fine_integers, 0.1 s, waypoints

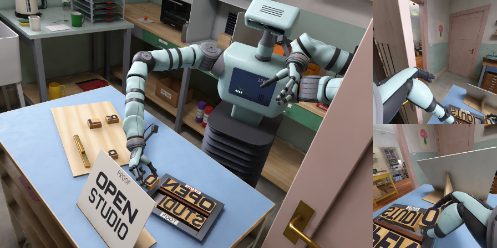R 658 -131 70, 3 80 -60, 100 -4 0, 29, tips 13 10 104, 13 68 105, 6 37 53. L 459 121 412, 52 -51 -69, -76 -64 -10, 81, tips 13 10 103, 18 -89 104, 3 -89 105. Base. Camera 1283 205 771, -78 -31 -55, -45 88 15
65848,-13141,7046,-17052,-16279,-8538,2938,1292,1033,10424,1300,6761,10526,553,3702,5311,45862,12068,41234,24011,-11844,10929,8060,1263,1025,10333,1783,-8898,10428,340,-8947,10526,0,0,0

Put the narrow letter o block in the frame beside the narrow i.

67074,-11282,6171,-17157,-16117,-8669,1547,1390,2516,10238,1407,5391,10340,550,3704,5303,45807,12003,41256,24005,-11874,10913,8060,1262,1024,10334,1784,-8896,10429,340,-8945,10527,7,-44,-2
